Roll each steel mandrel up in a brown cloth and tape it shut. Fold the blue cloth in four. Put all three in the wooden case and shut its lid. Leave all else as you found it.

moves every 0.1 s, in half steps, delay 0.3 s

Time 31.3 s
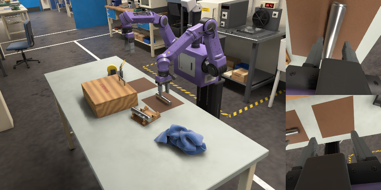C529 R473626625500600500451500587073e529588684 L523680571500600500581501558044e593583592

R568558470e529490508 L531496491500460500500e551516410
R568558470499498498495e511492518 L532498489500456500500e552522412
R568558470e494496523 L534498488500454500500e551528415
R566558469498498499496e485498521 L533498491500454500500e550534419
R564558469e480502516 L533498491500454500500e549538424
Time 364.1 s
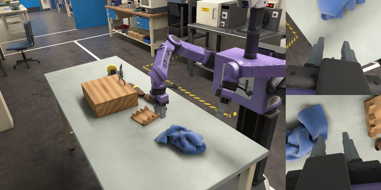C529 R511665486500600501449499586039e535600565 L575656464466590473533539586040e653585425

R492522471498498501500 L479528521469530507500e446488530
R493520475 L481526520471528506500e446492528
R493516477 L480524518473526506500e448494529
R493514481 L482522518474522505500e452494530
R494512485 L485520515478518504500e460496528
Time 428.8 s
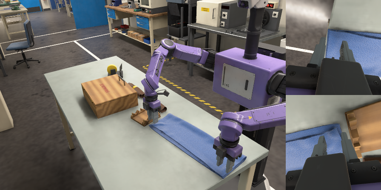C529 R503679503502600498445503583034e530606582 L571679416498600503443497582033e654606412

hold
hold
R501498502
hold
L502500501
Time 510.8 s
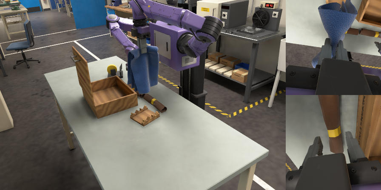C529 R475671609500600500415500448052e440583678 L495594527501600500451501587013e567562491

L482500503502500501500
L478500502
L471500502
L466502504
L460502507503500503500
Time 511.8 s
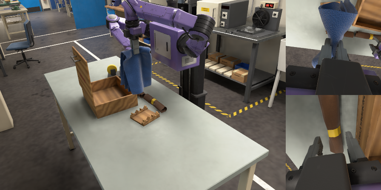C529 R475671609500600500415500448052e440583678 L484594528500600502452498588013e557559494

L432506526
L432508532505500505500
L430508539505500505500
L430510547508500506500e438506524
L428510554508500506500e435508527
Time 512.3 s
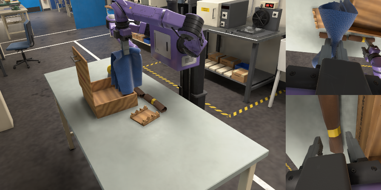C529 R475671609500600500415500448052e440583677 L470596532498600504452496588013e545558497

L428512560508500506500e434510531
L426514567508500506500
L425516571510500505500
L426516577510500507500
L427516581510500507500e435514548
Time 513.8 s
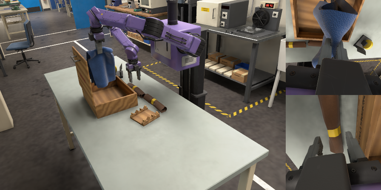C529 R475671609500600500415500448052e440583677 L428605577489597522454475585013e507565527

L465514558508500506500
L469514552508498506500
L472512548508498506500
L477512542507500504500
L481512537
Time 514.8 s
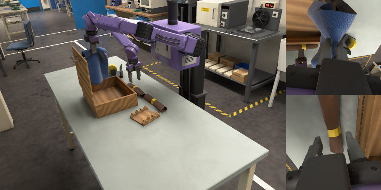C529 R475671609500600500415500448052e440583677 L415611600484594531456465583013e498573546

L495504512
L495502510
L495502505502500501500
L497502505
hold
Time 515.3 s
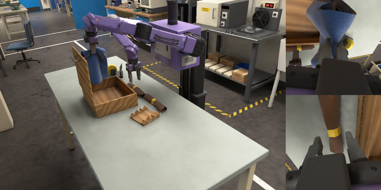C529 R475671609500600500415500448052e440583677 L413613603483593532456463582013e497574549

hold
hold
hold
hold
hold
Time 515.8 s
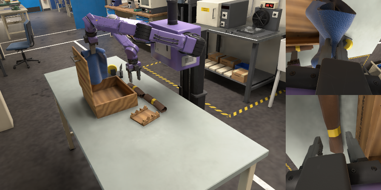C529 R475671609500600500415500448052e440583677 L413613604482593533456463582013e497574549

hold
hold
L500498500
hold
hold
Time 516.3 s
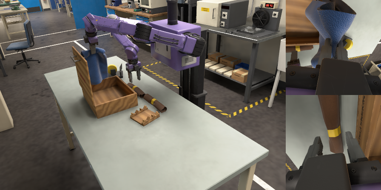C529 R475671609500600500415500448052e440583677 L413613604482593533456463582013e497574549

L503500495
L506500492
L509500487500500500500
L510502485
L512504484499500498500
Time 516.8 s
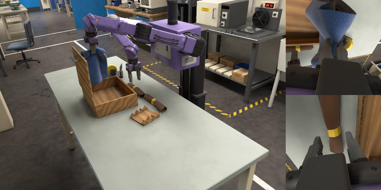C529 R475671609500600500415500448052e440583677 L413613604482593533457463582013e497574548

L514506484
L513508482499500498500e502502472
L514510484
L512514484498502499500
L511516487
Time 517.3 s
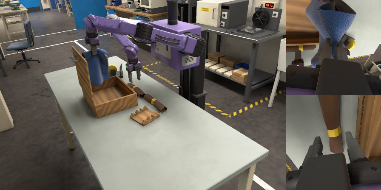C529 R475671609500600500415500448052e440583678 L415614600483593532456464582013e498573543

L509524489498500499500
L509530493
L507534496499500498500
L503536497
L499536502500500500500
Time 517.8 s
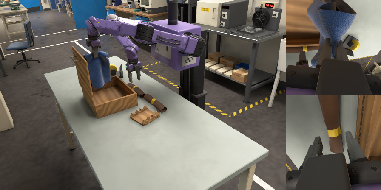C529 R475671609500600500415500448052e440583678 L418619598484594530456466583013e499574539

L496534507
L493530512502500501500
L492528515503500503500
L492524515505500503500
L492520515e491520507
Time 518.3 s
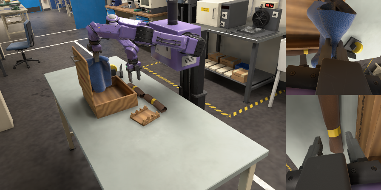C529 R475671609500600500415500448052e440583678 L418626598485594530456466583013e498576539

L492516515505500503500
L492514515
L492512515
L493510512503500503500
L493508510
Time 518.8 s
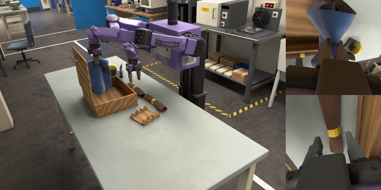C529 R475671609500600500415500448052e440583678 L416631601484593532457464583013e496580540

L495506510
L496504507502500501500
hold
hold
hold
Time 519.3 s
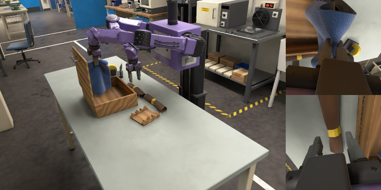C529 R475671609500600500415500448052e440583678 L414633604483593533457463582013e496581542

hold
hold
hold
hold
hold
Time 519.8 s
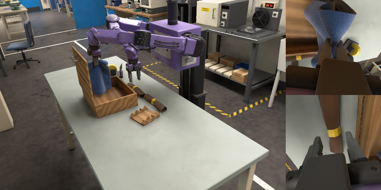C529 R475671609500600500415500448052e440583678 L414633604482593533457462582013e496581542

hold
hold
hold
hold
hold
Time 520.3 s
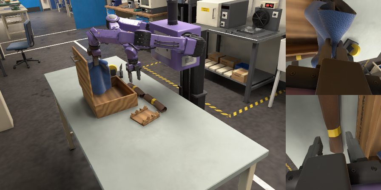C529 R475671609500600500415500448052e440583678 L414633604482593533457462582013e496581542

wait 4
L500500500
L500506500
L500516500
L500522500502498499500
L499522498
L501522496
L504522491502500501500
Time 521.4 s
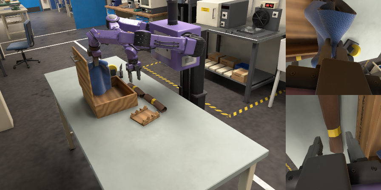C529 R475671609500600500415500448052e440583678 L414635604483593533457462582013e495582542

L506522486
L509520479505500503500
L511518474
L513518473e507508460
L515516471e508508462
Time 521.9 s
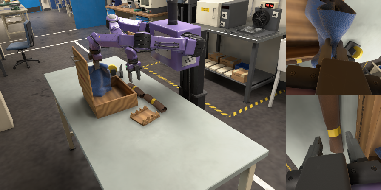C529 R475671609500600500415500448052e440583678 L415640602482592534457461581013e496583539

L516516468502500501500
L516516468
L518518468
L518520468
L516522468
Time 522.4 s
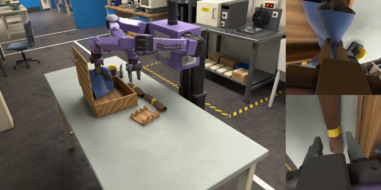C529 R475671609500600500415500448052e440583678 L418644595481592536457460581013e498584530

L516524468
L514526469502500499500
L515526471
L515524473e511514472
L513524473e509514474
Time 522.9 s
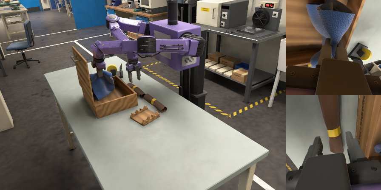C529 R475671609500600500415500448052e440583678 L421649588481591536457460581013e501585523

L512524476e510514476
L510522478500500500500e509510481
L511522480e508510483
L509522481e506508486
L510522483500500500500e506510486
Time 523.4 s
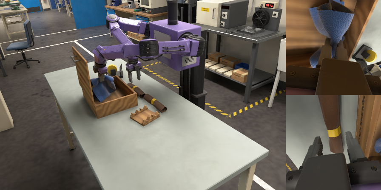C529 R475671609500600500415500448052e440583678 L424654583481591536457459581013e503587518

L510520483
L508518483
L506518486498500501500
L507516488
L506512492
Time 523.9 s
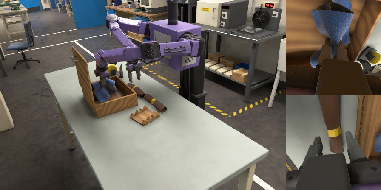C529 R475671609500600500415500448052e440583678 L426659579482592536457460581013e504589515

hold
hold
hold
hold
L500496500
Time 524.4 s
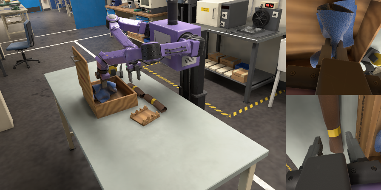C529 R475671609500600500415500448052e440583678 L427661577482592535457461581013e505590514

L500492500
L500488500
L500486500
L500482500502500501500
L500480500
L499476502
L499472502
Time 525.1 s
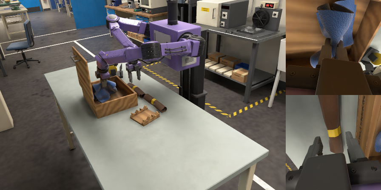C529 R475671609500600500415500448052e440583678 L427660577482592535457461581013e505588514

L499466504502500501500e503492497
L499460504
L499454504504500501500
L499450504
L500446506504500501500
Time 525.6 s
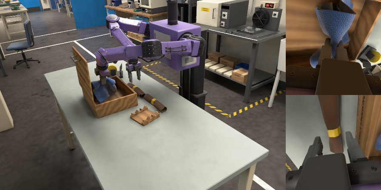C529 R475671609500600500415500448052e440583678 L427654578481592536457460581013e506586513

L498440509
L496434509505500503500e506478500
L495428512505500503500e505478503
L494422514505500505500e504478505
L493418519507500504500e503474510
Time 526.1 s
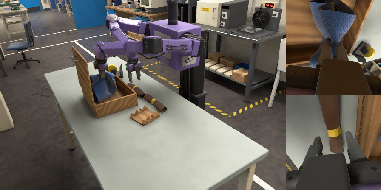C529 R475671609500600500415500448052e440583678 L426643579481591537457458580013e507581514

L492418523e500474515
L489422528507500502500e495476520
L482426538510500505500e491482526
L476432548512500507500e489488528
L469440561515500508500e481494537
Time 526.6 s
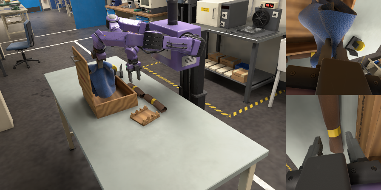C529 R475671609500600500415500448052e440583678 L425626583479589540458454579013e508575516

L465452568515500508500e479502541
L464470571517500510500
L464486571517498510500
L464496571517498510500
L465500568517500510500
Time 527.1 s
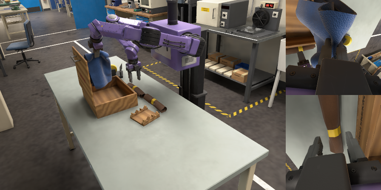C529 R475671609500600500415500448052e440583677 L419613594475584548460446574013e503574525

L469502565517500510500
L469504561515500510500
L472506554513498509500e482526532
L474508549512500507500
L477508542512500505500
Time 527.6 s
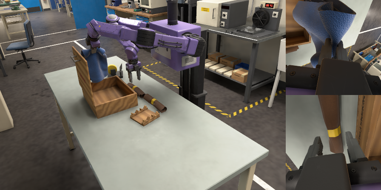C529 R475671609500600500415500448052e440583677 L412612609471577557464436568013e499578534

L479510537510500505500
L482508532508498506500
L485508529507498504500
L488506524507500504500
L491506519
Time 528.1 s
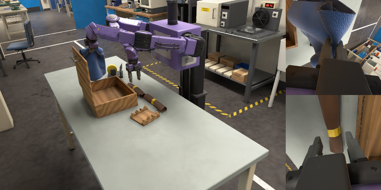C529 R475671609500600500415500448052e440583677 L406614619468571563467429562013e496583541

L492506515505500503500
L494504514
L493504512503500503500
L495502510503500503500
hold
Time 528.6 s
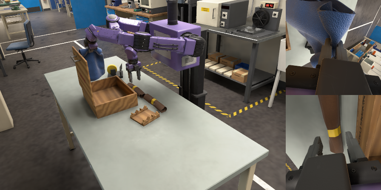C529 R475671609500600500415500448052e440583678 L404616623466568565468427560013e494585545

hold
hold
hold
hold
hold
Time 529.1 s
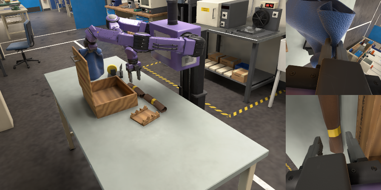C529 R475671609500600500415500448052e440583678 L403616625465567566469426559013e494586546

hold
hold
hold
hold
hold
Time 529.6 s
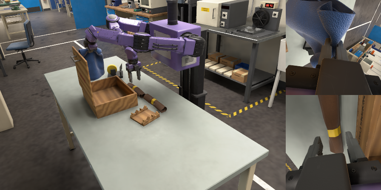C529 R475671609500600500415500448052e440583678 L403616625465567566469426559013e494586546

hold
hold
hold
hold
hold
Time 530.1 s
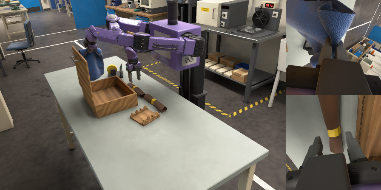C529 R475671609500600500415500448052e440583678 L403616625465567566469426559013e494586546

hold
hold
L496502509504500501500
L492504517507500502500
L490508522509500504500
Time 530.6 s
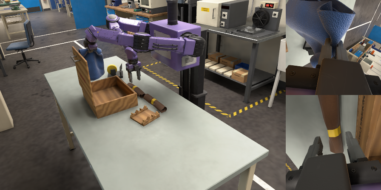C529 R475671609500600500415500448052e440583678 L403616625465567566469426559013e494586546

L491510519510498505500
L494512514508498506500
L498514507507500504500
L499520502505500503500
L500526500
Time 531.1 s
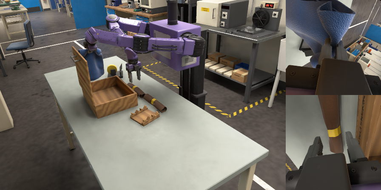C529 R475671609500600500415500448052e440583678 L401618629464563569470422555013e494588548

L502530499
L501534498
L503534495e495522491
L504534493500500500500e499522488
L507532488
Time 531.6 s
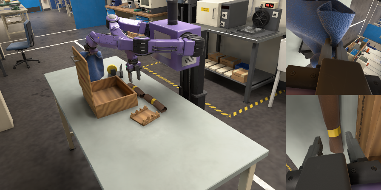C529 R475671609500600500415500448052e440583678 L401624629463561570471421554013e493591546

L510532483498500499500
L512532476
L515532471498500499500
L516532468498500499500
L517530466497500497500
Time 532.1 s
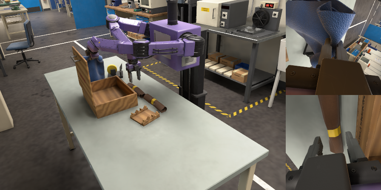C529 R475671609500600500415500448052e440583678 L403631626463562569470422555013e494594543

L517530466
L519530463498500499500
L519530463498500499500
L520528461498500499500e511512459
L522528460497502497500
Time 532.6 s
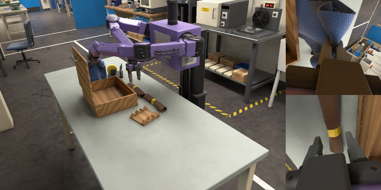C529 R475671609500600500415500448052e440583678 L406638619464565567469424557013e495595535

L522526460497502497500
L520526461495500497500
L520528461495500497500
L518526462495500497500
L518524462495500497500
